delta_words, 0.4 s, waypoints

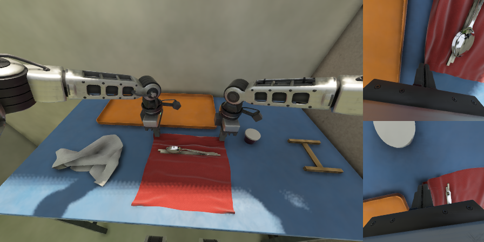R 163 434 341, 0 100 -2, -6 -2 -100, 2. L -99 434 362, 0 100 -2, -6 -2 -100, 2. Base. Camera 465, 0 71 70, 100 0 0

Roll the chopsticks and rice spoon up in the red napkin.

R left 3 up 13 near 67 tipaway 0 close 2 L left 5 up 12 near 72 tipaway 0 close 2 B500500500
